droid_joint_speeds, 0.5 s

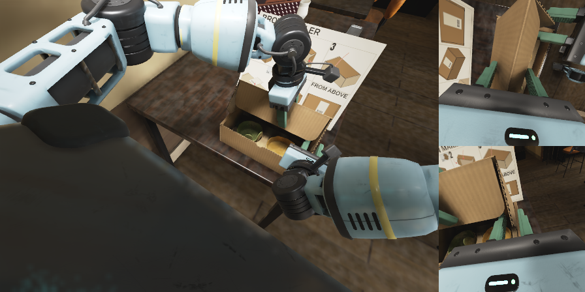R joints 124 0 -135 106 -164 88 137, 564 -10 134, 95 1 -31, 1 -100 0, 25. L joints 118 29 -94 89 -91 69 -30, 587 91 179, 15 -24 -96, -99 -3 -15, 60. Torso joints 379. Base. Head 35 57. Camera 181 40 567, 45 31 -84, 58 -82 0

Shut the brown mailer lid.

[0.09, 0.02, 0.10, 0.44, 0.10, 0.35, 0.04, 0.77, 0.01, 0.01, 0.00, 0.02, -0.02, 0.00, 0.02, 0.46, -0.005, 0.000, 0.000, 0.000, 0.00, 0.00]
